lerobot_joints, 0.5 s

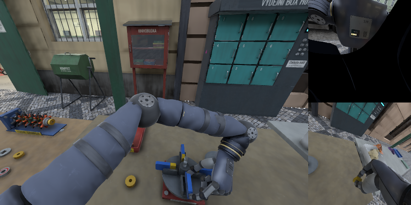R joints 139 70 -115 126 -101 93 -99, 451 -332 1052, 0 0 -100, 86 -50 0, 0, tips 15 37 124, 16 58 125, 7 45 63, -10 43 55, -22 42 51. L joints 102 -9 -111 69 148 -115 -75, 359 -7 956, -15 69 -71, 98 21 1, 32, tips 12 -15 124, 13 -78 125, 6 -45 63, -10 -43 56, -22 -41 51. Torso joints 603. Base. Camera 136 31 1342, 82 30 -48, 34 -94 0
{"right_j1.pos": 139.4, "right_j2.pos": 70.4, "right_j3.pos": -115.4, "right_j4.pos": 126.4, "right_j5.pos": -101.4, "right_j6.pos": 93.3, "right_j7.pos": -99.4, "right_grip.pos": 0, "right_thumb_x.pos": 15.5, "right_thumb_y.pos": 37.1, "right_thumb_z.pos": 124.1, "right_index_x.pos": 15.9, "right_index_y.pos": 57.8, "right_index_z.pos": 124.8, "right_middle_x.pos": 6.6, "right_middle_y.pos": 45.3, "right_middle_z.pos": 63.2, "right_ring_x.pos": -10.3, "right_ring_y.pos": 42.7, "right_ring_z.pos": 55.4, "right_little_x.pos": -22.1, "right_little_y.pos": 42.1, "right_little_z.pos": 50.5, "left_j1.pos": 102.3, "left_j2.pos": -9.4, "left_j3.pos": -110.9, "left_j4.pos": 69.0, "left_j5.pos": 147.8, "left_j6.pos": -115.1, "left_j7.pos": -75.5, "left_grip.pos": 33, "left_thumb_x.pos": 11.8, "left_thumb_y.pos": -14.7, "left_thumb_z.pos": 124.3, "left_index_x.pos": 13.2, "left_index_y.pos": -78.4, "left_index_z.pos": 125.2, "left_middle_x.pos": 6.2, "left_middle_y.pos": -44.6, "left_middle_z.pos": 62.9, "left_ring_x.pos": -10.0, "left_ring_y.pos": -43.2, "left_ring_z.pos": 55.7, "left_little_x.pos": -21.9, "left_little_y.pos": -41.4, "left_little_z.pos": 50.5, "t1.pos": 603.2, "forward.pos": 0.0, "left.pos": 0.0, "turn_left.pos": 0.0}

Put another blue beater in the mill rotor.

{"right_j1.pos": 139.4, "right_j2.pos": 70.3, "right_j3.pos": -115.4, "right_j4.pos": 126.4, "right_j5.pos": -101.4, "right_j6.pos": 93.4, "right_j7.pos": -99.4, "right_grip.pos": 0, "right_thumb_x.pos": 19.4, "right_thumb_y.pos": 64.2, "right_thumb_z.pos": 112.0, "right_index_x.pos": 20.9, "right_index_y.pos": 32.9, "right_index_z.pos": 112.8, "right_middle_x.pos": 6.6, "right_middle_y.pos": 45.3, "right_middle_z.pos": 63.1, "right_ring_x.pos": -10.6, "right_ring_y.pos": 42.2, "right_ring_z.pos": 55.8, "right_little_x.pos": -21.7, "right_little_y.pos": 42.1, "right_little_z.pos": 50.4, "left_j1.pos": 100.7, "left_j2.pos": -9.7, "left_j3.pos": -111.0, "left_j4.pos": 69.5, "left_j5.pos": 145.9, "left_j6.pos": -115.0, "left_j7.pos": -73.4, "left_grip.pos": 17, "left_thumb_x.pos": 17.2, "left_thumb_y.pos": -51.7, "left_thumb_z.pos": 113.8, "left_index_x.pos": 19.0, "left_index_y.pos": -41.9, "left_index_z.pos": 114.3, "left_middle_x.pos": 6.2, "left_middle_y.pos": -44.2, "left_middle_z.pos": 63.2, "left_ring_x.pos": -10.2, "left_ring_y.pos": -43.5, "left_ring_z.pos": 55.5, "left_little_x.pos": -21.5, "left_little_y.pos": -41.5, "left_little_z.pos": 50.5, "t1.pos": 603.1, "forward.pos": 0.1, "left.pos": 0.0, "turn_left.pos": 0.0}
